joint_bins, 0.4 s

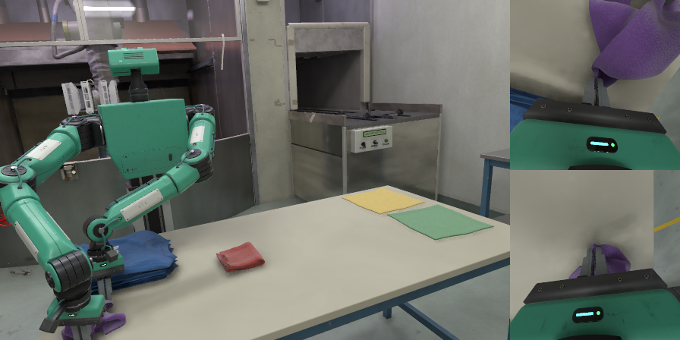R joints 76 29 -103 51 -85 77 -136, 709 -325 818, -17 -3 -98, -36 -93 9, 5. L joints 71 -20 -105 55 70 -67 88, 548 -262 818, 17 -7 -98, 10 -99 9, 4. Torso joints 701. Base. Camera 1546 -249 1383, -87 44 -23, 46 88 -7

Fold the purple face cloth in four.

141 142 132 152 129 132 145 11 147 133 136 142 144 112 109 10 128 128 128 128
